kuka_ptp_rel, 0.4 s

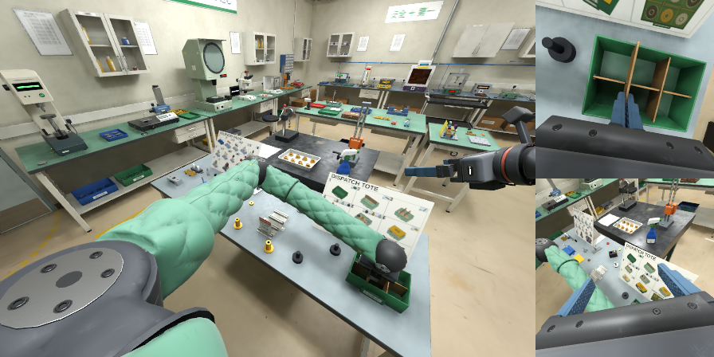R joints 50 29 -26 132 -121 90 17, 673 -63 526, 56 63 -54, 76 -65 4, 110. L joints 76 23 -104 113 -129 79 96, 643 -66 76, 31 -1 -95, -2 -100 0, 2. Torso joints 781. Base. Camera 137 49 757, 67 47 -57, 57 -82 -1

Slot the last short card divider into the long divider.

L: PTP_REL {A1 -0.70, A2 -0.12, A3 -0.31, A4 -0.52, A5 -0.77, A6 -0.40, A7 0.00}
L: GRIP(0.0)
